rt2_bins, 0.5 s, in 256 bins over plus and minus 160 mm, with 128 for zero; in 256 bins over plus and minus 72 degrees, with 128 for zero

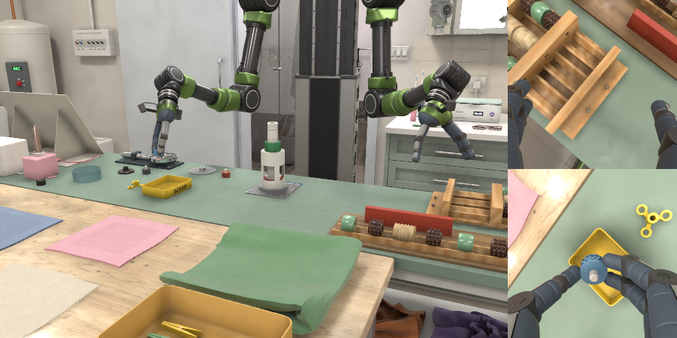R 609 -365 134, 35 -9 -93, -75 -63 -22, 22, tips 0 -20 145, 12 19 146, -12 19 146. L 486 433 143, 44 24 -87, 47 -88 0, 126, tips 0 75 145, 12 -74 147, -12 -74 147. Base. Camera 1768 370 465, -90 -33 -28, -34 94 -2

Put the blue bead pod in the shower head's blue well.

0 61 85 145 136 125 92 241 128 128 128 128 128 128 128 128 128 128 128 128 128 128 128 0 128 128 128 128 128 128 128 128 128 128 128 128
